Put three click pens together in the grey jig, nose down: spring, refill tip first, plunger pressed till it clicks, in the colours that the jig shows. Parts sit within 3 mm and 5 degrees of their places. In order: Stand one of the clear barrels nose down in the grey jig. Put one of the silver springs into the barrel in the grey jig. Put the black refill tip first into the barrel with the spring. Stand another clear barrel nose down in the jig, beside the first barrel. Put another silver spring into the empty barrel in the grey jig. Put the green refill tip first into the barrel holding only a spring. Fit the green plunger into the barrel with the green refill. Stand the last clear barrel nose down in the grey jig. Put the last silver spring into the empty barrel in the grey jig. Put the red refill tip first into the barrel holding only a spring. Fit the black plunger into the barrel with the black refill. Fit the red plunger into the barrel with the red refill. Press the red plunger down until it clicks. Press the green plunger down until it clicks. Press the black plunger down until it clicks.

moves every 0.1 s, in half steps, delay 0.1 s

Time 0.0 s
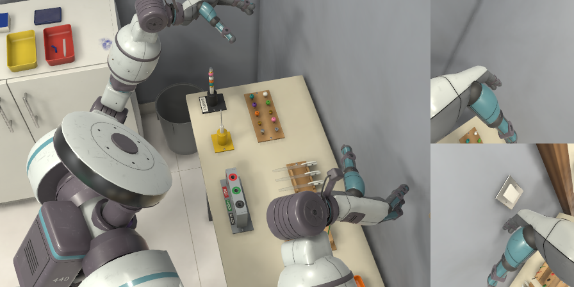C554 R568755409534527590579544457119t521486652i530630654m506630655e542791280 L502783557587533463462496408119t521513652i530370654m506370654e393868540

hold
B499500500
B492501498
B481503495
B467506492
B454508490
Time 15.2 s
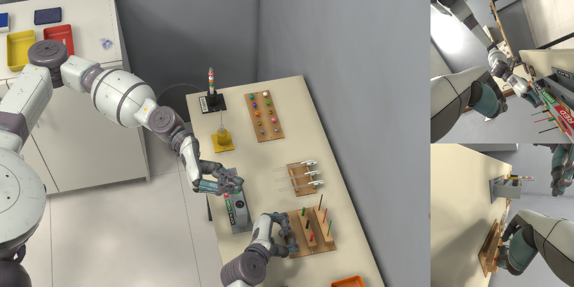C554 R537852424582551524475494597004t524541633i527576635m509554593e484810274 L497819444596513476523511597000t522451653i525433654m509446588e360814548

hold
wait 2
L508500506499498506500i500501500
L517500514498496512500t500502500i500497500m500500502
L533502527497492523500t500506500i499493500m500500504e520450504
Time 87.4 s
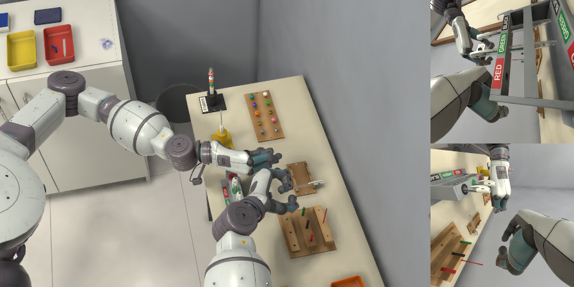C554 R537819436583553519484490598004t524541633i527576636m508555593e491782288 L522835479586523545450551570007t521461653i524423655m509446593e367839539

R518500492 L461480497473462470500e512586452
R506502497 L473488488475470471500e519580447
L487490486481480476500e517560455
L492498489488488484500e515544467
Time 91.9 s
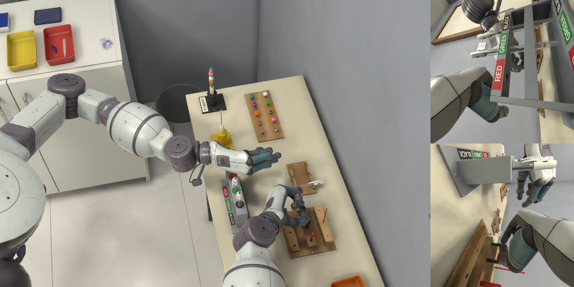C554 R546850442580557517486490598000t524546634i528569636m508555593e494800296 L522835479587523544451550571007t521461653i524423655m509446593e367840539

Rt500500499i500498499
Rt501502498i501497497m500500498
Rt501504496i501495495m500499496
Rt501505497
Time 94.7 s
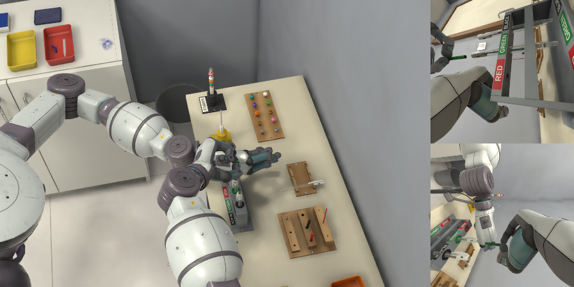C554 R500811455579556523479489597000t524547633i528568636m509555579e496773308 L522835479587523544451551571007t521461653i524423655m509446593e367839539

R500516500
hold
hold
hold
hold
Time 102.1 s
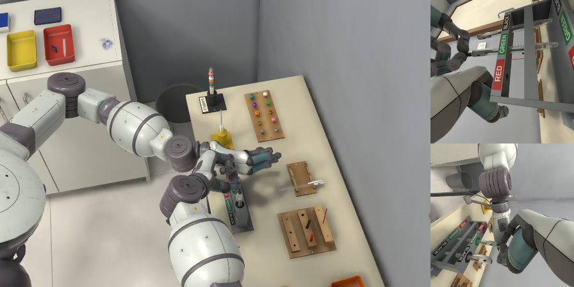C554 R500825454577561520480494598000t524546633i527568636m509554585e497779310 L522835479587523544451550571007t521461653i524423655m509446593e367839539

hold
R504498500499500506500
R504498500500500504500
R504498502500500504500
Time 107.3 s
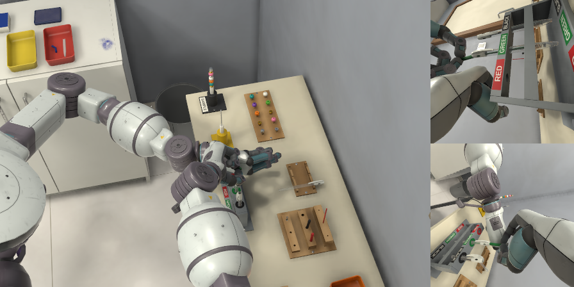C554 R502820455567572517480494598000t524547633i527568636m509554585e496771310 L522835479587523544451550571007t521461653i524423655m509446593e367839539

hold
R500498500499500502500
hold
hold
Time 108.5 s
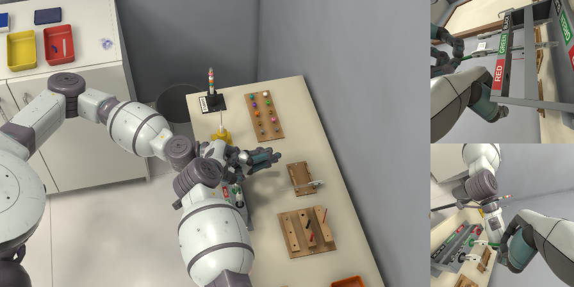C554 R502819455564575516480496598000t524547633i527568636m509554585e495769310 L522835479587523544451550571007t521461653i524423655m509446593e367839539

hold
R500498500
hold
R500498500
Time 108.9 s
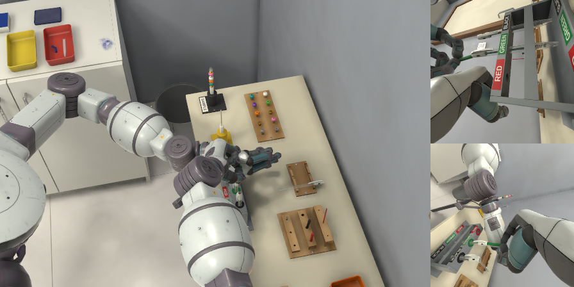C554 R502818455564575516481496598000t524547633i527568636m509554585e495768310 L522835479587523544451550571007t521461653i524423655m509446593e367839539

R500498500499500502500
hold
hold
hold
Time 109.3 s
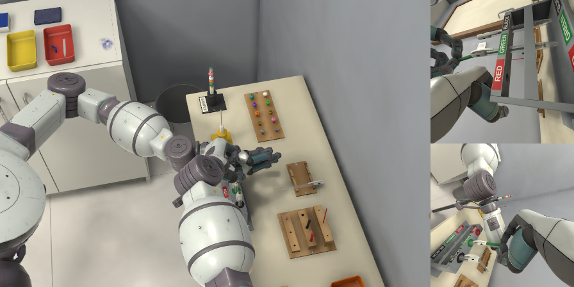C554 R502818455563576516481496598000t524547633i527568636m509554585e495768310 L522835479587523544451550571007t521461653i524423655m509446593e367839539

hold
R502494501 Lt500499500i500501500
R502486501
R504476502
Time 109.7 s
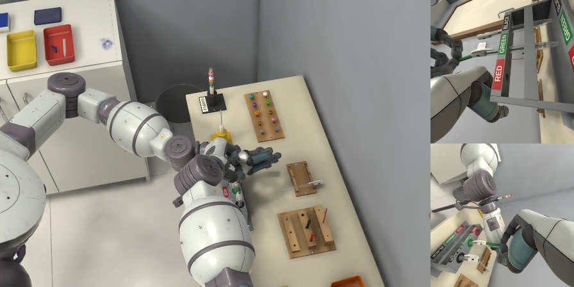C554 R502816455563576516481496598000t524547633i527568636m509554585e495767310 L522835479587523544451550571006t521460653i524423655m509446593e367839539

R507472499 L498500499
R519474494501500498500 L490500497504504500500
R533480488502502496500 L475498496511508501500
R554490479503502495500e493496471 L452496492520516504500
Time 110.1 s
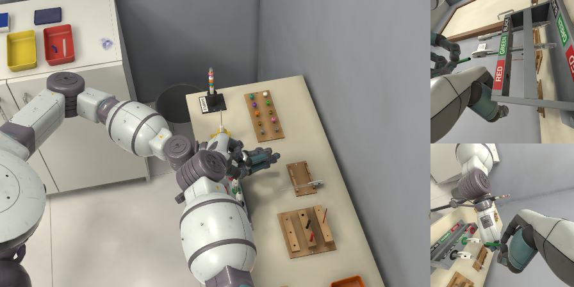C554 R505812455564575516481496598000t524547633i527568636m509554585e495765310 L521835479588522543452549573005t521460653i524424655m509446593e367838540

R573496469502504492500e493504467 L434494487528524508500
R589502461503504490500e493516458 L419490486532530508500
R600506458504504488500e493522458 L413490485534534509500
R604514458504504488500e493524458 L408494485536534510500
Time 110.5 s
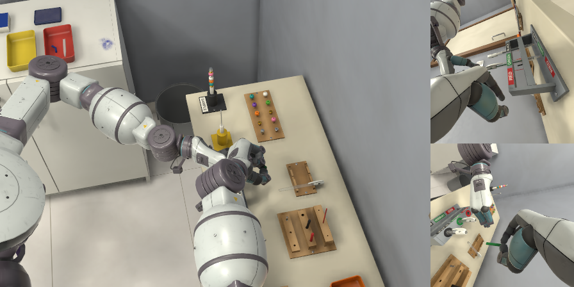C554 R523811447569571516483495598000t524547633i527568636m509554585e493768300 L505834475594518530466528590005t521460653i524424655m509446593e351822547

R598520462504506488500 L413490485536534510500
R573534473503504490500 L429494485529530509500
R549548485502502492500 L447500485521528507500
R536552497501502494500 L457504484516526504500
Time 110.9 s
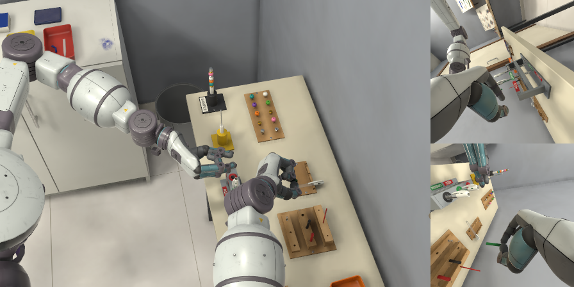C554 R539817441574566515485494599000t524547633i527568636m509554585e493774295 L490832471597518514485506599005t521460653i524424655m509446593e339805550

R530562500501502494500 L469510477509530500500
R523568503500502496500e508542506 L482518465501534498500e501516498
R519566503500502496500e507542508 L498528461493536496500
R514554503e505534507 L511526458488534496500
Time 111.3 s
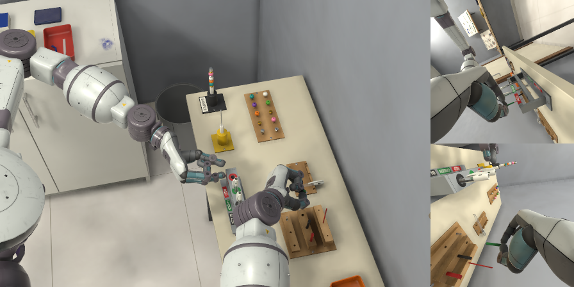C554 R544829441576564514486494599000t524547633i527568636m509554585e494781296 L486835465598517496504503600005t521460653i524424655m509446593e337804550

R505552503e504534502 L517526464487528495500
R500548500e502532501 L523518469489520494500
R498546499e502530501 L527514478495512497500
R500532500e501522503 L531508485498506499500
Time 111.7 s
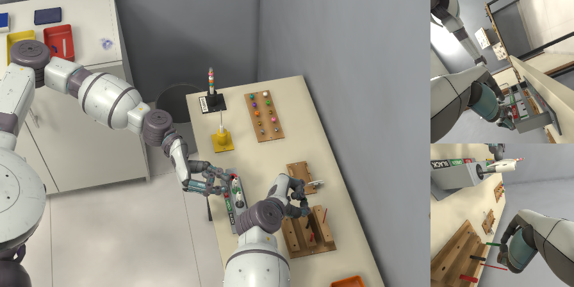C554 R545839442576563514487494599000t524547633i527568636m509554585e495788297 L489839457596513477522510597005t521460653i524424655m509446593e344814549

R500520500e501514503 L530506491
R500506500e500506500 L523504494
Re500502500 L514502496
hold
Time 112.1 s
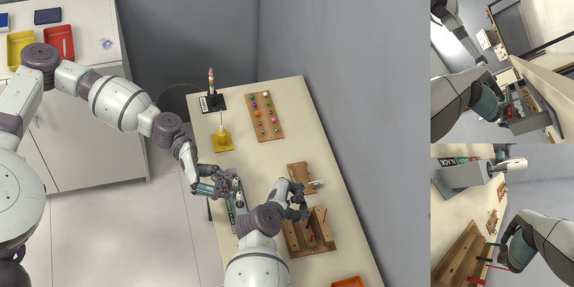C554 R545843442577563514487494599000t524547633i527568636m509554585e495791297 L495840455596513475524510597005t521460653i524424655m509446593e352817548

hold
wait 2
L503500499i500501500
Lt500496500i500505500
hold
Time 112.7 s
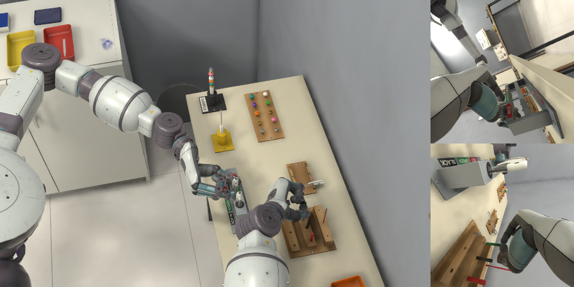C554 R545843442576563514487494599000t524547633i527568636m509554585e495791297 L495840455596513475523510597005t521460653i524424655m509446593e352817548

Lt500496500i501506500
Lt500496500i501506500
Lt500499500i500502499
Lt500497499i500503498m500500497
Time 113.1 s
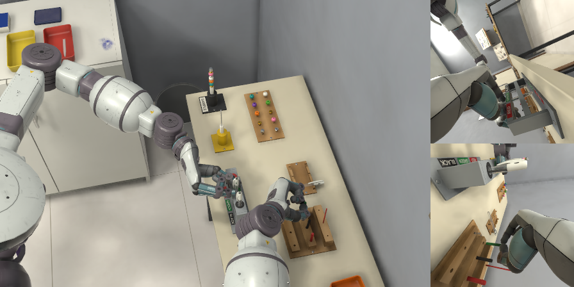C554 R545843442577563514487494599000t524547633i527568636m509554585e495791297 L495840455596513475523510597000t521456653i524429656m509446593e353817548

Lm500501496
Lt501494499i501505499m500501496
Lm500500496
hold
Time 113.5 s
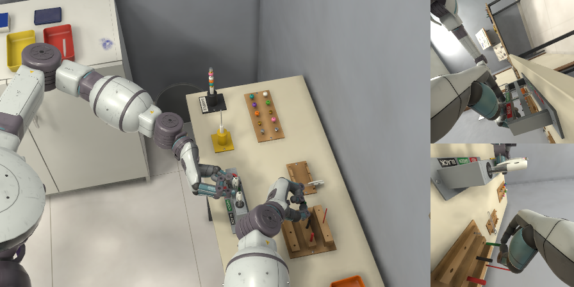C554 R545843442576563514487494599000t524547633i527568636m509554585e495791297 L496840455596513475523510597000t521456653i524429655m509446589e353817548

hold
L502496501
L502494501
L500488500
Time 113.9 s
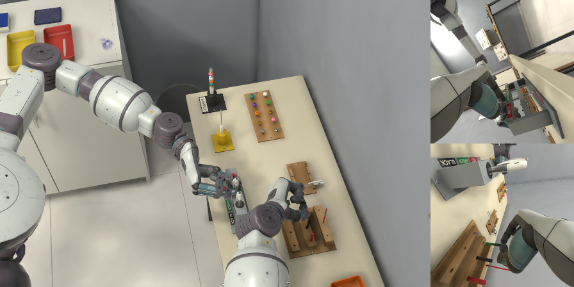C554 R545843442577563514487494599000t524547633i527568636m509554585e495791297 L495840455596513475523510597000t521455654i524429655m509446587e353816548

L500478500
L500464500t500496499m500500499
L500454500
L500446500
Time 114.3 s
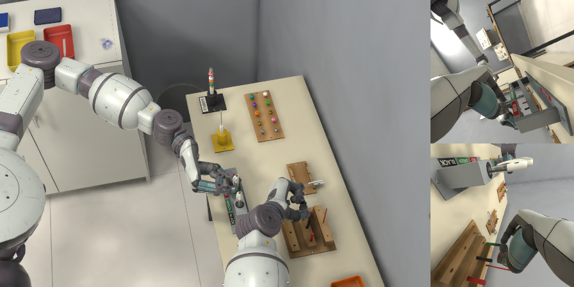C554 R545843442577563514487494599000t524547633i527568636m509554585e495791297 L495836455596513475523510597000t522455654i525429655m509446587e353814549

L500442500
L500444500
L501450498497500501500
L497460496495500504500
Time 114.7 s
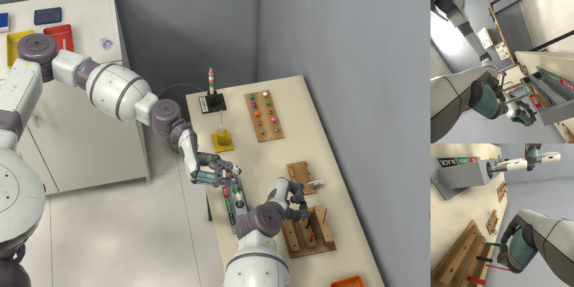C554 R545843442577563514487494599000t524547633i527568636m509554585e495791297 L495823455596513476523510597000t521456654i525429655m509446586e353807550

L492474494490498510500
L487482491483496518500
L479486484476494528500
L475484480469492536500
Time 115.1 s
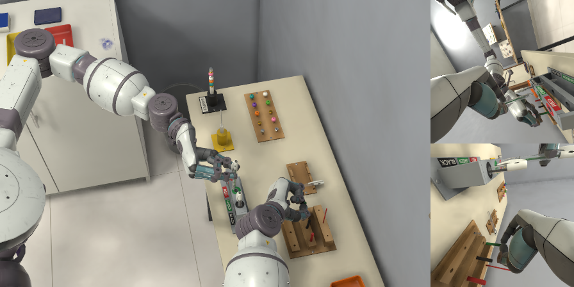C554 R545843442577563514487494599000t524547633i527568636m509554585e495791297 L494818454595520476520521596000t521456654i525429655m509446586e351802550

L471480478464490542500
L471480478461490543500
L471482478461490543500
L475488480461490543500
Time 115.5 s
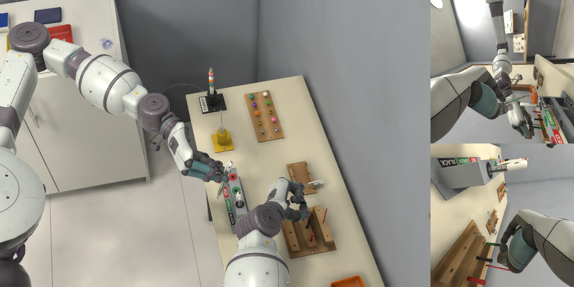C554 R545843442577563514487494599000t524547633i527568636m509554585e495791297 L487815449588541475503548588000t521456654i525429655m509446586e349796551

L481500485464490542500
L489512492465492540500
L496526498466492538500
L502536501467492537500
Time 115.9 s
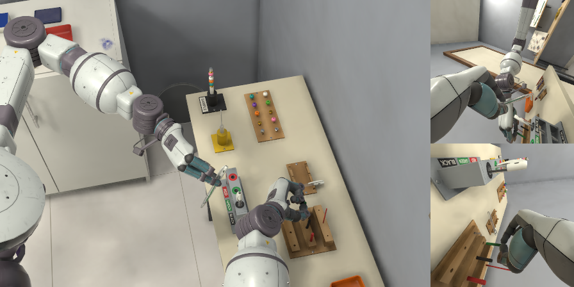C554 R545843441577563514487494599000t524547633i527568636m509554585e495791297 L483817446575557467480567572000t521456654i525430655m509446586e349793551

L504540502467490537500
L503540504467490537500
L503540504469492536500t501495499
L503540504469492536500
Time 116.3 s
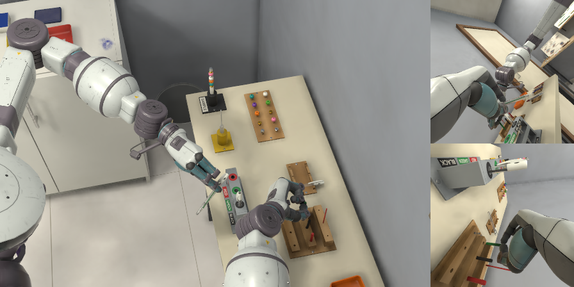C554 R545843442576563514487494599000t524547633i527568636m509554585e495791297 L483825446561566457458573553000t521456654i525430655m509446586e350796551

L505536503472492531500
L504532502477494526500
L504524502482496520500
L503520504484498517500
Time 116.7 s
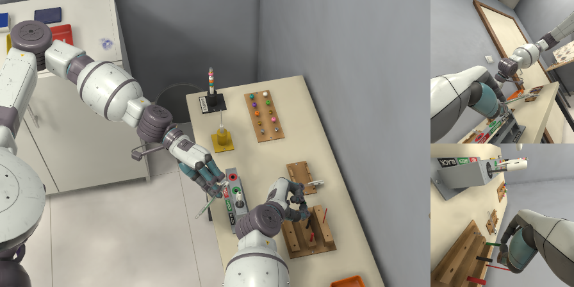C554 R545843442576563514487494599000t524547633i527568636m509554585e495791297 L484832446550569447442571538000t521456654i525430655m509446586e351797551

L503522504483498516500
L503522504481500515500
L503516504483500514500
L504508505485500510500
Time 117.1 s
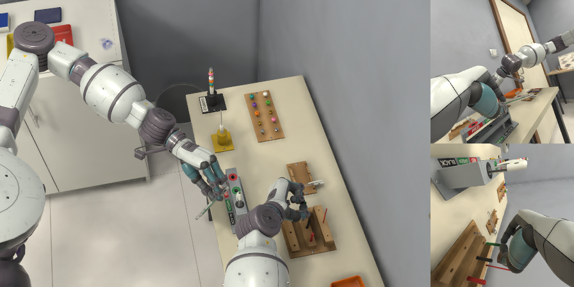C554 R545843442576563514487494599000t524547633i527568636m509554585e495791297 L484836446542567439433568529000t521456654i525430655m509446586e352798550

L504498505484500512500
L503494506481500515500
L505488507480500516500
L507490508480500516500
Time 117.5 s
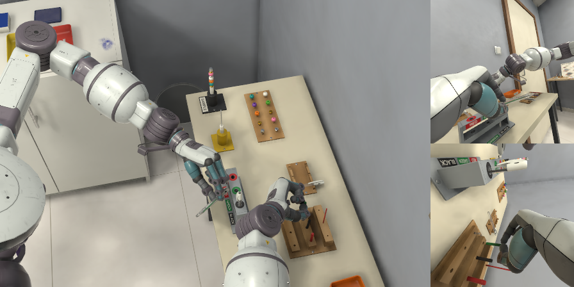C554 R545843442577563514487494599000t524547633i527568636m509554585e495791297 L484836447536563431427565521000t521456654i525430655m509446586e354797550

L507488508480500516500
L507488508479500518500
L509488509479500518500
L509488509480500516500
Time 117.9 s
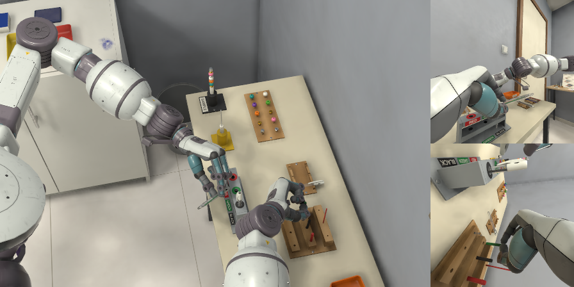C554 R545843442577563514487494599000t524547633i527568636m509554585e495791297 L485833449528555421418557511000t521456654i525430655m509446586e356792550

L508488511480500516500
L508490511479498518500
L508490511477498517500
L508492511480500516500e510488498
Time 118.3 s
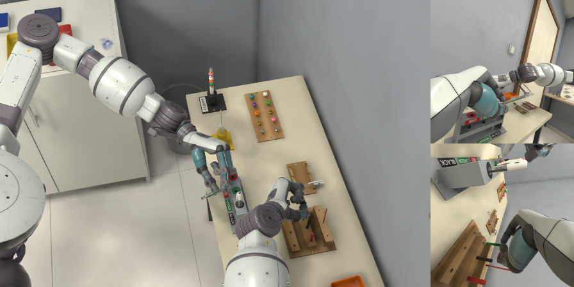C554 R545843442577563514487494599000t524547633i527568636m509554585e495791297 L487831450523547415413549504000t521456654i525430655m509446586e357790550

L509492509482500513500e513486498
L508494506488500510500e507488499
L503498504493500505500
hold
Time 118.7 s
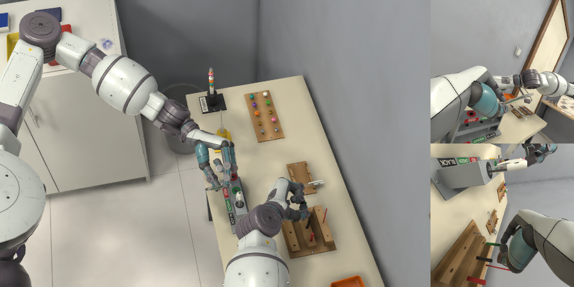C554 R545843442577563514487494599000t524547633i527568636m509554585e495791297 L488829452519538409408540498000t521456654i525430655m509446586e359788550

L500500500
hold
hold
hold
L501500503496500503500
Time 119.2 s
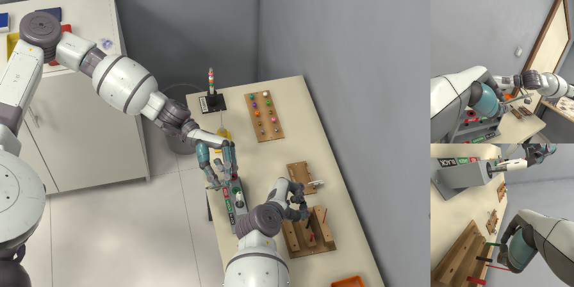C554 R545843442577563514487494599000t524547633i527568636m509554585e495791297 L488829452518537409408539498000t521456654i525430655m509446586e359788550

L503498506489500508500
L508496511481500515500
L512494516473500522500
L517494518466500525500
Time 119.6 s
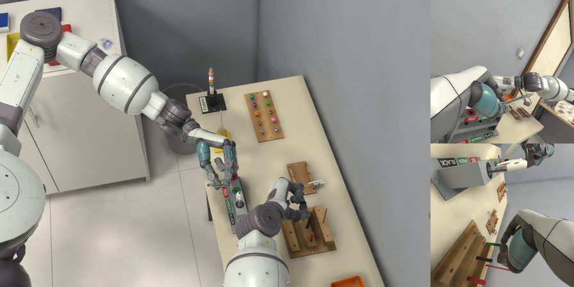C554 R545843442577563514487494599000t524547633i527568636m509554585e495791297 L489828453516529406406532494000t521456654i525430655m509446586e360788550

L518496521463500528500
L519498524462500529500
L519498524463500530500
L518502521464500529500e520490497
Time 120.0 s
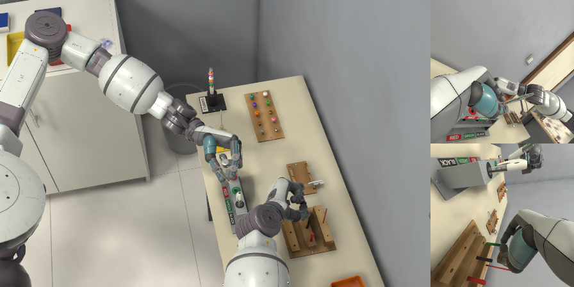C554 R545843442577563514487494599000t524547633i527568636m509554585e495791297 L493826458512507401401510489000t521456654i525430655m509446586e364788549

L516502517468500526500e521494495
L511504513476500519500
L508500511484500512500
hold
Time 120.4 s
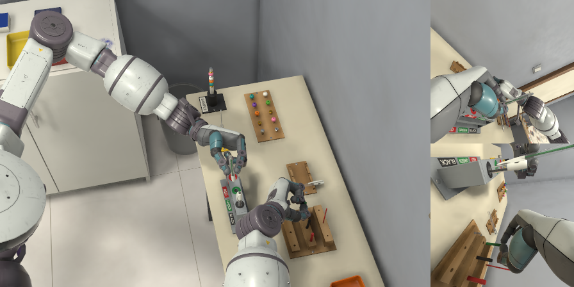C554 R545842442577563514487494599000t524547633i527568636m509554585e495791297 L495825461512488401401492489000t521456654i525430655m509446586e367787548

hold
R500500500
hold
hold
hold
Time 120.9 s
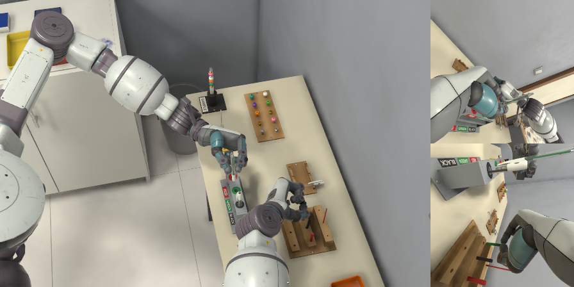C554 R545843442577563514487494599000t524547633i527568636m509554585e495791297 L496826462512487402401490489000t521456654i525430655m509446586e367787548

R500490500 L499494497504502497500
R500476500 L498486492510504494500
R500456500499502502500 L496472486519508485500
R497444501497504505500 L495460479529510479500
R494440506494510515500e502436522 L493452476537514474500e502466496
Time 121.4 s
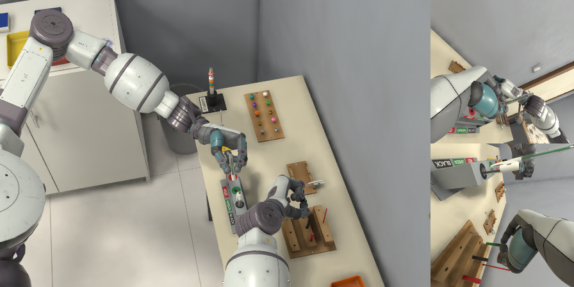C554 R545837442576563513487495599000t524547633i527568636m509554585e495786298 L495822460508496400400498492000t521456654i525430655m509446586e368783548

R491448509489516524500 L491446470540516472500e500462496
R487450511482522533500 L491446470541516470500e504456493
R483452514478524541500 L491442470541518470500e504456493
R483460516478528545500 L490450472541518470500e504462493
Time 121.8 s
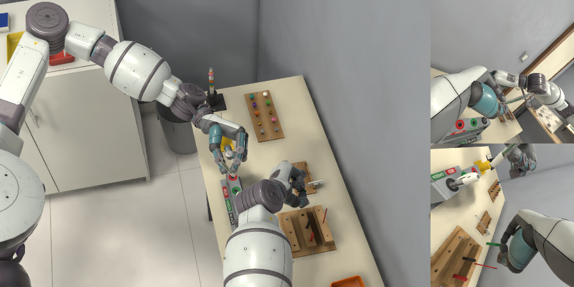C554 R543828442567574502497500600000t524547633i527568636m509554585e495774304 L493814454500519402401516503000t521456654i525430655m509446586e368777547

R482470517477530547500 L491454475539520469500e506466492
R480488521475530546500t501502500 L493470483533524468500e515476492
R479504523475528546500i501496498 L495490493529528468500
R480512525475530546500m500501499 L498510504521532468500
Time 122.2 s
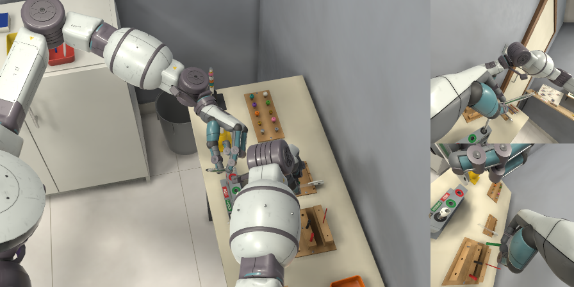C554 R538822445538590478514518597000t524547633i527568636m509554585e496765320 L491806450494546411409534524000t521456654i525430655m509446586e369770546

R478518524477530547500 L499528511516536470500
R478516524476530544500e498508592 L499538518512538473500
R479516523476528544500e496510593 L499540520510538473500
R478518520476528544500 L497540519511538472500
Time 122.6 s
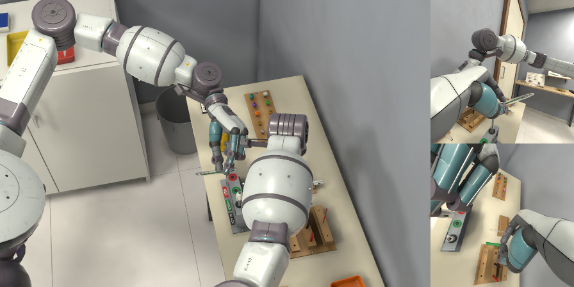C554 R531826449497590457525542587000t524547633i528568636m509555584e496766344 L490812453484561422430548552000t521455654i525430655m509446586e379773544

R478518520478528545500 L498538517511538472500
R479522518476530544500 L498540517512540473500
R481522519477528542500 L499542518512540473500e555506477
R480520516480524537500 L499540518512540473500
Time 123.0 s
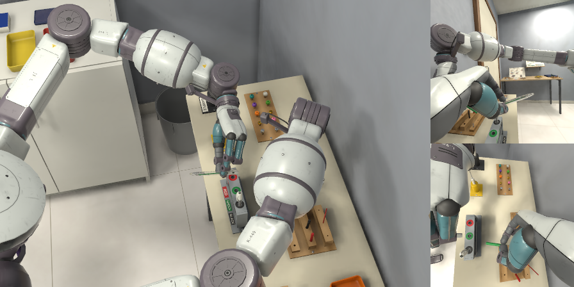C554 R525829453460576448524563574000t524547633i528568636m509555584e495774361 L489821457478571433457555572000t521455654i525430655m509446586e390776541

R479518514483520532500 L498540517511538474500
R470522509485518528500i500497498 L496538516511536474500
R465524506487516525500t500501499 L495534513511532476500
R468522505490512519500m500499501 L497524510509526484500
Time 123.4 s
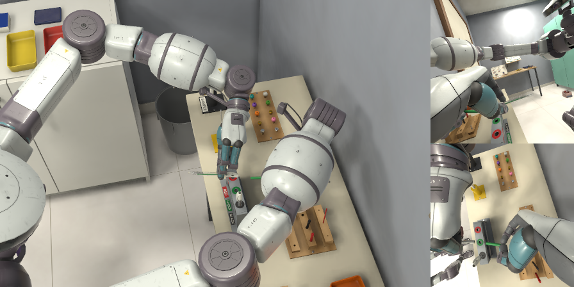C554 R518832455437558448518576563000t524547633i527568636m509555584e493782369 L488829461476580444488554583000t521456654i525430655m509446586e398778537

R476516503493508512500e501512507 L499516506506516489500
R485508503496504507500 L499506502503508495500
hold
L500498500
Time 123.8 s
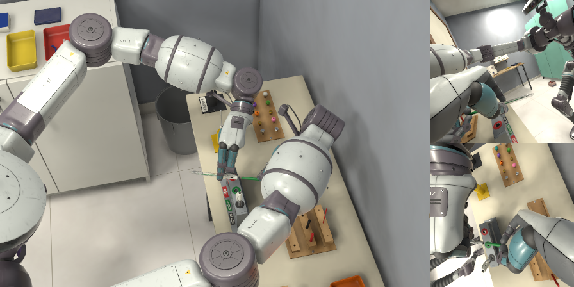C554 R514835456430550449515580558000t524546633i527568636m509554585e493783370 L488833462477583449500552585000t521455654i525430655m509446586e400779536

hold
hold
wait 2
R500502500
R498504499500502500500
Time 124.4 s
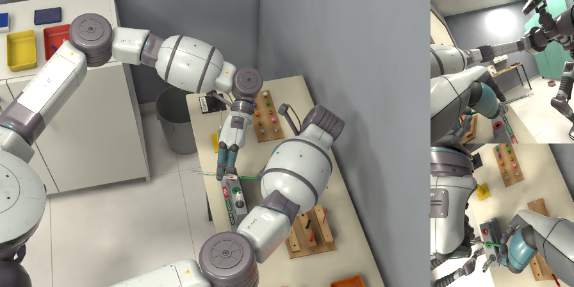C554 R514835456430550449515580558000t524546633i527568636m509554585e493783371 L488832462476583450500552585000t521455654i525430655m509446586e400779536

R496504498
R496502498501504503500
R496502498501504503500
R496504498
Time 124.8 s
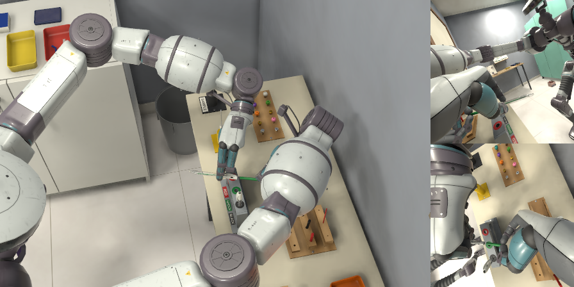C554 R513835456429550450515580558000t524546633i527568636m509554585e494784369 L488832462476583450500552585000t521455654i525430655m509446586e400779536

R496502498500502500500
R496502498
R498500499499502502500
hold
